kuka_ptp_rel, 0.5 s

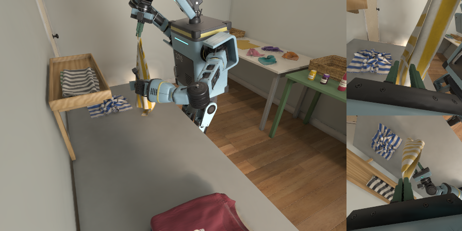R joints 138 18 -85 99 113 -98 -150, 358 -31 1342, 31 -1 -95, -76 59 -25, 2. L joints 77 43 -83 102 142 -43 -76, 403 18 1076, -17 -94 -30, -98 17 1, 28. Torso joints 516. Base. Camera 715 1145 1611, -36 -75 -56, -90 44 0

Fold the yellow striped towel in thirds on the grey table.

R: GRIP(0.0)
L: PTP_REL {A1 -0.29, A2 -3.60, A3 -0.66, A4 -0.60, A5 -2.03, A6 2.25, A7 1.67}
